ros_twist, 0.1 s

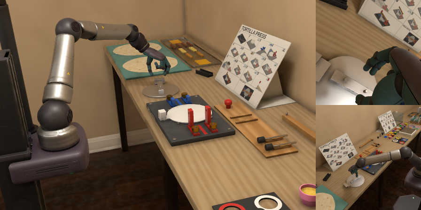R 544 428 93, 0 0 -100, 98 -22 0, 46, tips 15 16 124, 24 78 126, 7 77 125, -10 40 66, -21 39 60. Base. Camera 122 -1322 682, 21 90 -39, 96 -25 -7

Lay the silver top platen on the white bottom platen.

twist: {linear: {x: 0.020, y: 0.020, z: -0.134}, angular: {x: -0.01, y: 0.00, z: 0.05}}
gripper: {position: 0.046}
thumb: {thumb_x: 0.000, thumb_y: 0.000, thumb_z: 0.000}
index: {index_x: 0.000, index_y: 0.000, index_z: 0.000}
middle: {middle_x: 0.000, middle_y: 0.000, middle_z: 0.000}
ring: {ring_x: 0.000, ring_y: 0.000, ring_z: 0.000}
little: {little_x: 0.000, little_y: 0.000, little_z: 0.000}
cmd_vel: {linear: {x: 0.000, y: 0.000}, angular: {z: 0.00}}
